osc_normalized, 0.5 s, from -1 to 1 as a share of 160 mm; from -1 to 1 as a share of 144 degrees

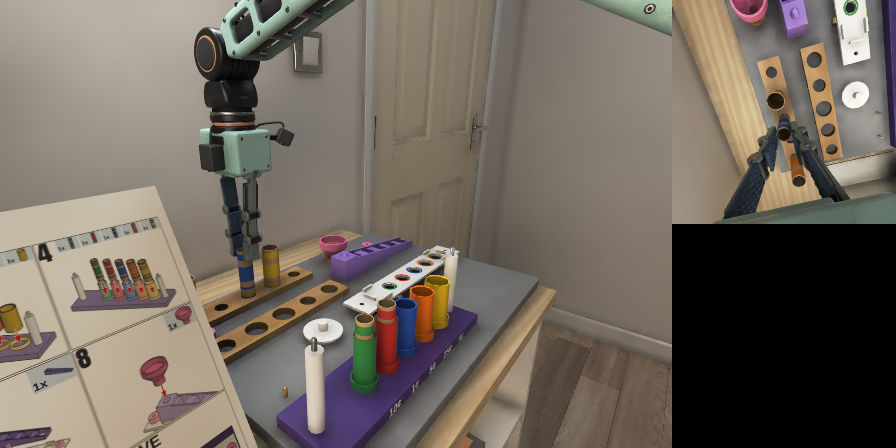R 684 93 121, 1 0 -100, -100 -1 -1, 24. Base. Camera 193 414 345, 64 -70 -32, -74 -67 -1

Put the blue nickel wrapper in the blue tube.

[-0.529, -0.074, 0.255, 0.000, -0.001, 0.000, 0.66, 0.000, 0.000, 0.000]
